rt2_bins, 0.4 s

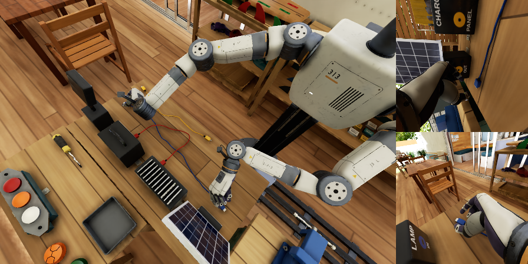R 562 -696 56, 36 -61 -70, -82 -57 7, 18, tips 15 24 124, 15 70 125, 7 43 74, -10 40 66, -21 39 60. L 591 -35 59, 21 69 -69, -96 29 0, 18, tips 15 -24 125, 15 -71 125, 6 -44 74, -10 -40 66, -21 -40 59. Base. Camera 775 -95 791, -41 -27 -87, -68 73 9

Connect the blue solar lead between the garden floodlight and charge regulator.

0 128 128 128 128 128 128 207 128 128 128 128 128 128 128 128 128 128 128 128 128 128 128 131 127 112 128 128 148 207 128 128 128 128 128 128 128 128 128 128 128 128 128 128 128 128 128 128
